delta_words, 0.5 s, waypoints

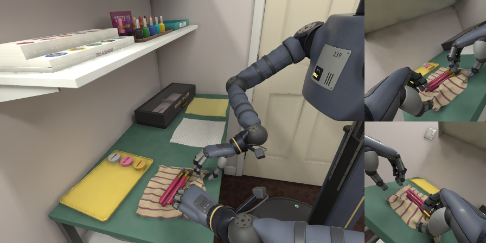R 50 503 492, -43 88 -21, -90 -43 5, 30, tips 15 24 125, 21 69 126, 4 69 125, -13 69 122, -28 72 109. L 1 489 371, -21 86 47, 67 48 -57, 29, tips 14 -24 125, 22 -68 127, 4 -68 125, -13 -69 122, -28 -70 109. Base. Camera 1021, -3 50 87, 100 6 0

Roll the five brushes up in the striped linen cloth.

R right 5 up 19 away 18 tipaway 5 ccw 14 tipright 6 close 3t500502500i500500500m500499500r500500500l500499500 L right 4 up 9 away 7 tipnear 10 cw 14 tipright 2 open 3t501501499i499498499m500498500r500498500l500497500 B500500500
